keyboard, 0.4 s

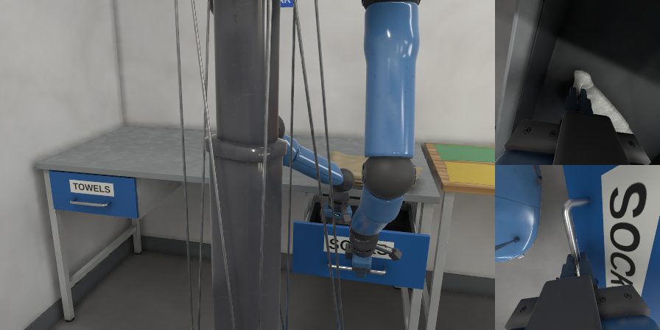R 329 687 1171, 13 86 49, 21 -51 83, 12. L 282 694 1398, -9 98 15, 99 10 -4, 6. Base. Camera 1319, 0 30 96, 100 0 0

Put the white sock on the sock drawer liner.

R> x12 L> a5 f6 w2 x1
